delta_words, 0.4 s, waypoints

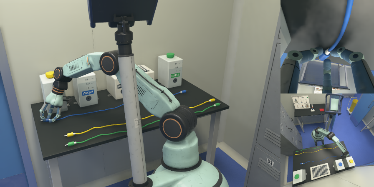R -491 711 1204, -38 90 -22, 24 -14 -96, 21, tips 0 -19 146, 12 9 146, -19 11 147. Base. Camera 1521, 0 43 90, 100 1 0

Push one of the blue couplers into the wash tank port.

R down 4 tipaway 0 close 18t500509496i488492493m514492493 B500500500
